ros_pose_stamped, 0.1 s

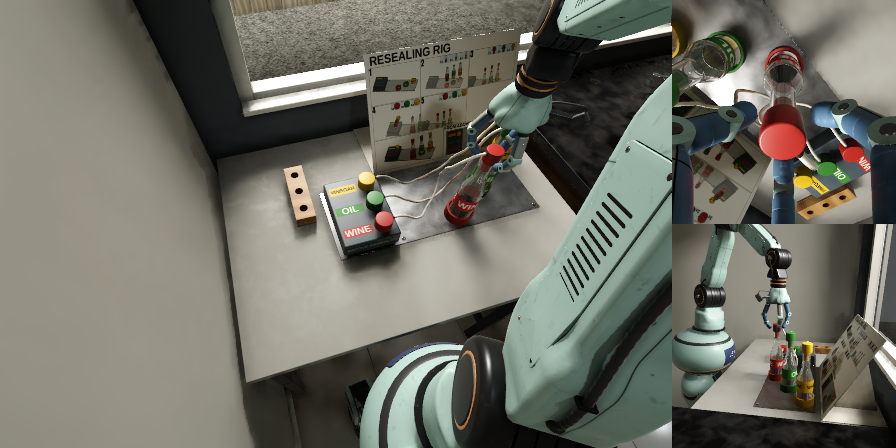R 373 -236 228, 0 0 -100, -33 95 0, 46, tips 0 -32 146, 27 16 146, -27 15 146. Base. Head -17 59. Camera 34 191 698, 49 -15 -86, -29 -96 0
pose: {position: {x: 0.3734, y: -0.2364, z: 0.2276}, orientation: {x: 0.166, y: -0.986, z: 0.001, w: 0.001}}
gripper: {position: 0.0465}
thumb: {thumb_x: 0.0000, thumb_y: -0.0316, thumb_z: 0.1463}
index: {index_x: 0.0268, index_y: 0.0157, index_z: 0.1462}
middle: {middle_x: -0.0272, middle_y: 0.0153, middle_z: 0.1462}
base: {forward: 0.0000, left: 0.0000, turn_left: 0.000}
head: {pan: -0.289, tilt: 1.029}

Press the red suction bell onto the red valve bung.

pose: {position: {x: 0.3734, y: -0.2364, z: 0.2346}, orientation: {x: 0.166, y: -0.986, z: 0.001, w: 0.001}}
gripper: {position: 0.0478}
thumb: {thumb_x: 0.0000, thumb_y: -0.0317, thumb_z: 0.1465}
index: {index_x: 0.0279, index_y: 0.0161, index_z: 0.1465}
middle: {middle_x: -0.0279, middle_y: 0.0159, middle_z: 0.1465}
